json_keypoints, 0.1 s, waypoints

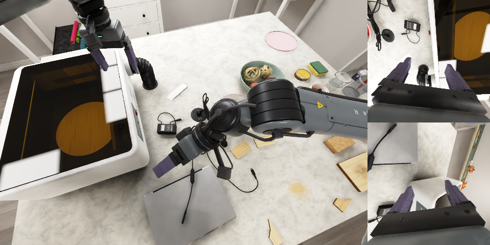R 300 36 249, -31 67 -68, -49 50 71, 79. L 604 197 324, -3 -3 -100, 1 100 -3, 86. Base. Camera 223 -2 655, 45 -1 -89, -3 -100 0
{"right": {"points": [336.7, -43.8, 330.6, 324.0, 11.3, 213.7, 275.9, 61.2, 284.3]}, "left": {"points": [608.1, 200.2, 444.2, 605.0, 250.0, 322.8, 603.9, 143.9, 325.7]}, "base": [0.0, 0.0, 0.000]}

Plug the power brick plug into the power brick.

{"right": {"points": [352.7, -34.7, 313.6, 348.1, 12.5, 192.9, 297.9, 67.9, 256.3]}, "left": {"points": [599.2, 176.5, 429.0, 599.3, 214.0, 309.0, 599.2, 139.0, 309.0]}, "base": [-0.1, 0.0, 0.000]}
